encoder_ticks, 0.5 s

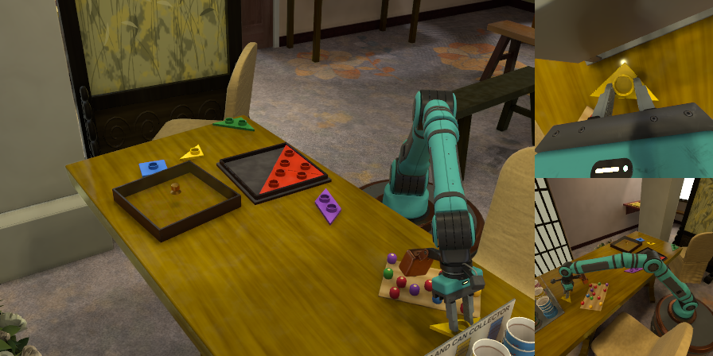R joints -43 36 63 12 65 140, 758 712 77, 6 33 -94, 98 -19 0, 34. Base. Camera 1700 1205 1041, -53 -68 -51, -79 61 0
1557,2454,2770,2189,2790,3646,34,0,0,2048

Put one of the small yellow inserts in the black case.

1567,2424,2758,2190,2833,3634,26,0,0,2048
